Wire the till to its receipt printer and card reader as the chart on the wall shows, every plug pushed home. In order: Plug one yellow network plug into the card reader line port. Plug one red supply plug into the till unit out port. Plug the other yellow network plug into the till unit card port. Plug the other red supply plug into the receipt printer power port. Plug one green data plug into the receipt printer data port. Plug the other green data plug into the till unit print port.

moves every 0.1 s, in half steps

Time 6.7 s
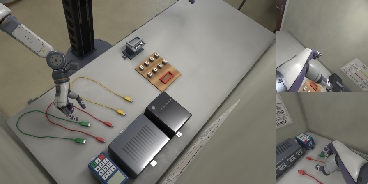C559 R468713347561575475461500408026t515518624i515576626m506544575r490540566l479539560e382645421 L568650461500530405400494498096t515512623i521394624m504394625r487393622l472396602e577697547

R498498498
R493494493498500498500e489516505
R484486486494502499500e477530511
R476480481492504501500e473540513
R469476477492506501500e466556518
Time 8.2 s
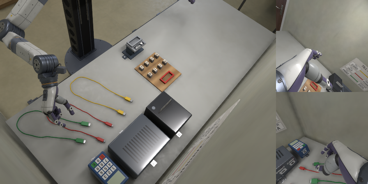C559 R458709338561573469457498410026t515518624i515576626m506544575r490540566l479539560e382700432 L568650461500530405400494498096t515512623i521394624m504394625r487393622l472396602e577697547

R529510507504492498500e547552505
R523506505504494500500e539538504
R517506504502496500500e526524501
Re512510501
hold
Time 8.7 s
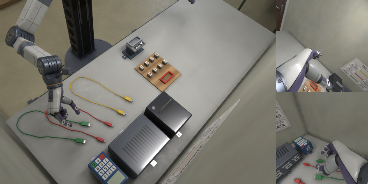C559 R463711339562574474461500408026t515518624i515576626m506544575r490540566l479539560e391709432 L568650461500530405400494498096t515512623i521394624m504394625r487393622l472396602e577697547

hold
hold
R504500504
R522506514
R543512527502500502500
R565520541
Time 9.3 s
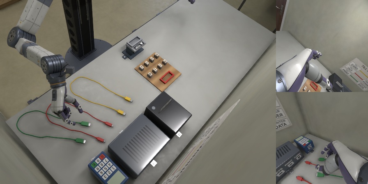C559 R467712342562574474461500408026t515518624i515576626m506544575r490540566l479539560e393710432 L568650461500530405400494498096t515512623i521394624m504394625r487393622l472396602e577697547

R580524551500502502500
R587526555500502502500
R587526557502502504500e554528500
R587526557502502504500e558526499
R585528555e561526505
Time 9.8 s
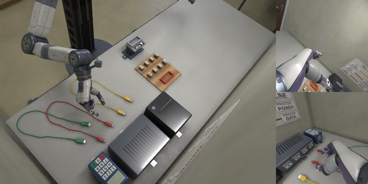C559 R487718355560576474460500409026t515518624i515576626m506544575r490540566l479539560e407718433 L568650461500530405400494498096t515512623i521394624m504394625r487393622l472396602e577697547

R576540548500500502500e556528514
R563552541500500502500e544528519
R543552527e528524519
R524542515e514516515
R509524507
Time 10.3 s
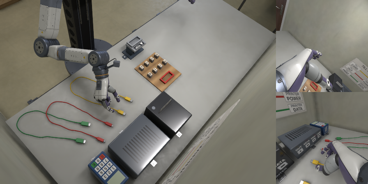C559 R504730366559577473459500409026t515518624i515576626m506544575r490540566l479539560e417725437 L568650461500530405400494498096t515512623i521394624m504394625r487393622l472396602e577697547

hold
hold
R500500500
R504504498t500506500i500495500
R515516490
R528530485502502500500i500495500
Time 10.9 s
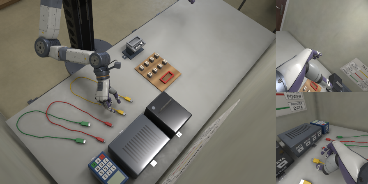C559 R506733365559577474459500409021t515522624i515572626m506544575r490540566l479539560e418725438 L568650461500530405400494498096t515512623i521394624m504394625r487393622l472396602e577697547

R524536485t500504499i500495499m500500499
R513536492t501512497i501487497m500500497r500500498l500500498
R504522498t500503499i500495499m500500499r500500499l500500499
Rt501508498i501492498m500500498r500501498l500500498
Rt500494502i499506502m500500502r500500501l500500501
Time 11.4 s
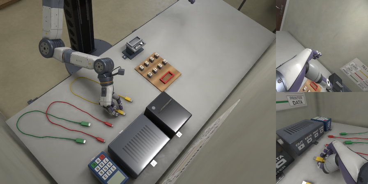C559 R509740363559577474458501409007t515530623i516563624m506544573r490540565l479539559e422727439 L568650461500530405400494498096t515512623i521394624m504394625r487393622l472396602e577697547

hold
hold
R500502500
R500504500
R500506500
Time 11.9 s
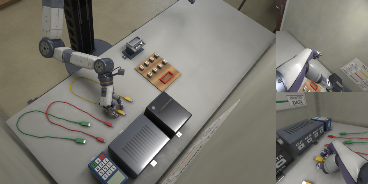C559 R509740363559577474458501409015t515525625i515568626m506544574r490540566l478539560e422727439 L568650461500530405400494498096t515512623i521394624m504394625r487393622l472396602e577697547

R500506500
R500506500
R500506500
R500500500
hold
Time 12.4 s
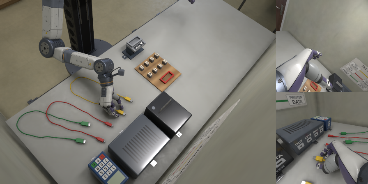C559 R509741363559577474458501409016t516525625i515568626m506544574r490540566l478539560e422727439 L568650461500530405400494498096t515512623i521394624m504394625r487393622l472396602e577697547

Ri499501500
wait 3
Rt499506500i500494500
R502500500
Rt500506500i501493500
Rt500505500i501493500
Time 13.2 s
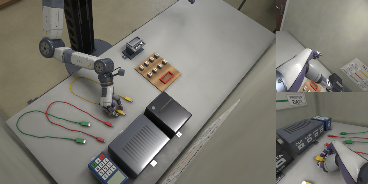C559 R509741363559577474458501409008t515530625i515563626m506544574r490540566l478539560e422727439 L568650461500530405400494498096t515512623i521394624m504394625r487393622l472396602e577697547

Rt500505500i501494500
Rt500505500i501493500
Rt500505498i501494498
Rt501512496i502487495m500500497r500501498l501500498
Rt501514495i502486494r500500497
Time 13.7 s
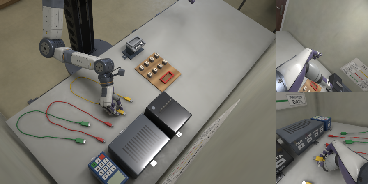C559 R509741363559577474458501409004t515532625i516559626m506544574r490540566l479539559e422727439 L568650461500530405400494498096t515512623i521394624m504394625r487393622l472396602e577697547

Rt501509497i501492497m500500497l501500497
R498496498m500500497r500500497
R491476491m500500497r500500497l501500497
R481456478m500500497r500500497
R465454456498506500500
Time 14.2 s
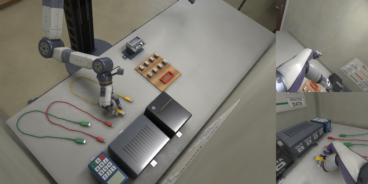C559 R508736361559577474458501409004t515533624i516559626m507544569r491540561l480539555e421725437 L568650461500530405400494498096t515512623i521394624m504394625r487393622l472396602e577697547

R450464435500512500500m500500497r500500497l500500498
R441480422500516500500e491474473
R438490414500518500500e491474473
R438498414498520502500m500500497r499501498l500501499e497478476
R438496412498520500500t501510497i502491497l500501499e504478477
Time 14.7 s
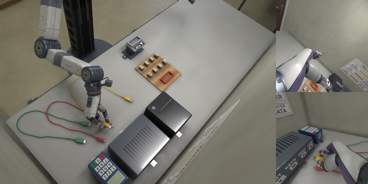C559 R492731340554577465446500416004t515533624i516559626m507544566r491540558l479540553e420719431 L568650461500530405400494498096t515512623i521394624m504394625r487393622l472396602e577697547

R436498415500520500500t501512497i502489496e507476477
R438498414500520500500t501513496i502487495m500501498r500502499l500501499e511472475
R452500415498518500500t501515495i502485494
R469504421498514500500t502517494i503484494l500501499
R491508439t502519493i503482493r500501499
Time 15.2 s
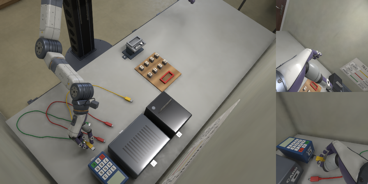C559 R478731317548576457433500426004t515533624i516559625m507545562r490542556l478541551e424712424 L568650461500530405400494498096t515512623i521394624m504394625r487393622l472396602e577697547

R509510457500504502500
R512506479t502518494
hold
Rt502515495i503485494
R502500502t501510497i502490497
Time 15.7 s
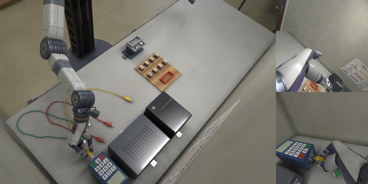C559 R479732311547577456432500427003t515533624i516559625m507545562r490543556l478542551e430708421 L568650461500530405400494498096t515512623i521394624m504394625r487393622l472396602e577697547

Rt501508498i501492498
hold
Ri501491497
hold
hold
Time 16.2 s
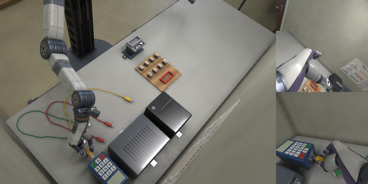C559 R479732312547577456432500427004t515533624i516559626m507545562r490543556l478542551e430708421 L568650461500530405400494498096t515512623i521394624m504394625r487393622l472396602e577697547

R506500495498502502500
R509502491498504504500
R509500493500504504500
R508500495
R506498495
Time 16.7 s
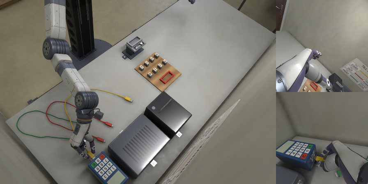C559 R481732310544578455430498429004t515533624i516559625m507545562r490543556l478542551e434707420 L568650461500530405400494498096t515512623i521394624m504394625r487393622l472396602e577697547

R504500496
R506500495
R506500495
Rt502510497
Rt503511497i502489497
